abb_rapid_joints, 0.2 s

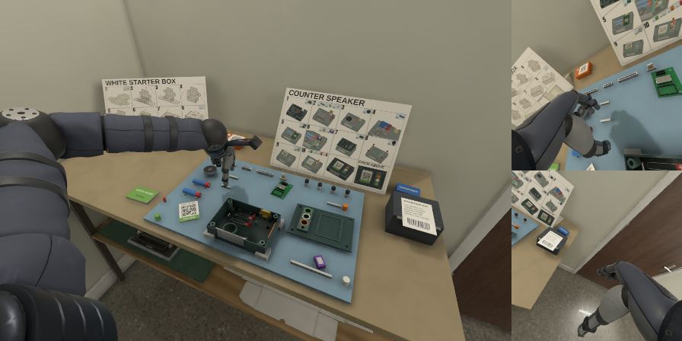R joints -11 130 22 114 104 -51 43, 500 -304 312, 0 0 -100, 100 0 0, 96, tips 15 -12 123, 21 106 124, 4 106 125, -13 107 122, -28 104 102. L joints 111 68 -123 99 59 -61 72, 573 443 98, -2 3 -100, -87 -50 0, 62, tips 15 -8 124, 24 -85 126, 6 -85 125, -10 -40 66, -22 -39 59. Torso joints 634. Base. Head 33 37. Camera 123 48 560, 67 43 -60, 54 -84 0
T_ROB_R: MoveAbsJ [-10.8,129.6,22.1,114.5,103.9,-51.3,43.5], vmax, fine, tool0;
T_ROB_R: g_MoveTo 96.0;
T_ROB_R: Set_thumb [14.9,-12.0,123.1];
T_ROB_R: Set_index [21.1,105.6,124.2];
T_ROB_R: Set_middle [3.9,106.3,125.3];
T_ROB_R: Set_ring [-12.5,106.7,121.6];
T_ROB_R: Set_little [-28.1,104.4,102.2];
T_ROB_L: MoveAbsJ [110.6,67.6,-123.5,99.1,58.6,-60.7,72.4], vmax, fine, tool0;
T_ROB_L: g_MoveTo 62.2;
T_ROB_L: Set_thumb [14.6,-8.0,124.1];
T_ROB_L: Set_index [23.7,-85.4,125.6];
T_ROB_L: Set_middle [5.9,-85.0,125.3];
T_ROB_L: Set_ring [-9.6,-40.1,65.7];
T_ROB_L: Set_little [-21.6,-39.1,59.0];
Set_torso [634.1];
Set_base [0.0,0.0,0.0];
Set_head [33.0,37.0];

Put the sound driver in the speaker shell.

T_ROB_R: MoveAbsJ [-10.8,129.6,22.1,114.4,103.9,-51.3,43.5], vmax, fine, tool0;
T_ROB_L: MoveAbsJ [109.0,70.7,-122.2,88.6,69.8,-47.3,45.5], vmax, fine, tool0;
T_ROB_L: g_MoveTo 62.1;
T_ROB_L: Set_thumb [14.6,-8.1,124.1];
T_ROB_L: Set_index [23.1,-85.6,125.2];
T_ROB_L: Set_middle [5.9,-85.1,125.2];
T_ROB_L: Set_ring [-9.6,-40.1,65.8];
T_ROB_L: Set_little [-20.7,-39.1,59.8];
Set_head [32.8,37.0];
